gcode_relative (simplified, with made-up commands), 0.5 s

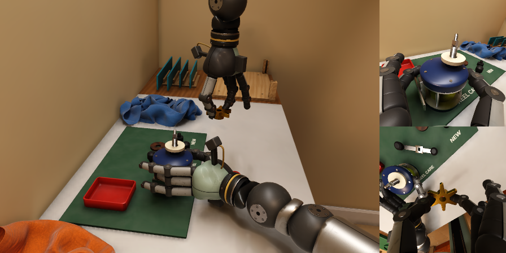R 499 -314 159, 0 1 -100, -61 -79 -1, 25, tips 0 -22 144, 23 80 144, 0 20 146, -23 79 145. L 585 -214 69, 81 -58 -8, -58 -81 0, 80, tips 0 52 145, 23 -77 145, 0 -46 147, -23 -77 145. Base. Camera 486 369 447, 10 -89 -44, -99 -13 3

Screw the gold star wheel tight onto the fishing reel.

T1 G91 G1 X79.4 Y69.0 Z11.7 A0.0 B0.0 C0.0 S9.5
T1 M100 (thumb) 0.0 0.9 -0.1
T1 M100 (middle) 0.0 -1.0 -1.0
T1 M100 (ring) 0.0 -1.1 0.0
T2 G91 G1 X0.1 Y0.3 Z0.0 A0.0 B0.0 C0.0 S65.0
